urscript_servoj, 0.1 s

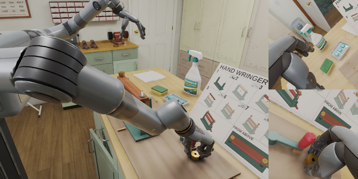R joints 90 57 -123 87 52 -27 86, 703 -248 27, 0 0 -100, 100 -4 0, 23, tips 17 24 124, 25 63 125, 6 64 125, -13 40 65. L joints 62 80 -30 118 77 -89 50, 569 252 367, 0 0 -100, -100 0 0, 96, tips 17 13 122, 29 -106 123, 6 -107 125, -18 -107 121. Torso joints 693. Base. Camera 409 -676 503, 16 89 -42, 98 -18 -2
servoj([1.5786, 1.0027, -2.1381, 1.5270, 0.9011, -0.4748, 1.5059]) # right
rq_move(193) # right
set_thumb([0.017, 0.024, 0.124]) # right
set_index([0.025, 0.063, 0.125]) # right
set_middle([0.006, 0.064, 0.125]) # right
set_ring([-0.013, 0.040, 0.065]) # right
servoj([1.0778, 1.3985, -0.5263, 2.0638, 1.3413, -1.5591, 0.8761]) # left
rq_move(0) # left
set_thumb([0.017, 0.013, 0.122]) # left
set_index([0.029, -0.106, 0.123]) # left
set_middle([0.006, -0.107, 0.125]) # left
set_ring([-0.018, -0.107, 0.121]) # left
set_torso([0.693])
set_base([0.000, 0.000, 0.0000])

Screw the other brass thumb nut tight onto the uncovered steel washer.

servoj([1.5899, 1.0094, -2.1388, 1.5366, 0.9125, -0.4796, 1.4965]) # right
rq_move(234) # right
set_thumb([0.018, 0.042, 0.119]) # right
set_index([0.024, 0.055, 0.122]) # right
set_middle([0.006, 0.055, 0.121]) # right
set_ring([-0.013, 0.040, 0.062]) # right
servoj([1.0771, 1.3994, -0.5256, 2.0645, 1.3417, -1.5588, 0.8763]) # left
set_base([0.000, 0.000, 0.0002])
